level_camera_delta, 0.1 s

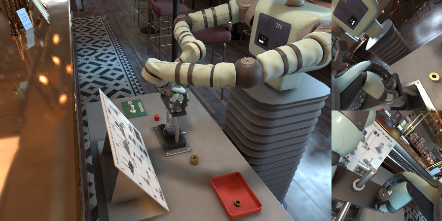R 16 539 932, 0 100 0, -100 0 8, 38, tips 13 14 104, 20 65 105, 6 65 105. L 54 540 814, 0 100 0, -79 0 -62, 38, tips 13 -14 105, 20 -64 106, 5 -65 105. Base. Camera 750, 1 56 83, 100 -1 0

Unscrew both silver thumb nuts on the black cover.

R500500500500500500496t500503500i500497500m500497500 L500500500500500500496t500497500i500504500m500503500 B500500500
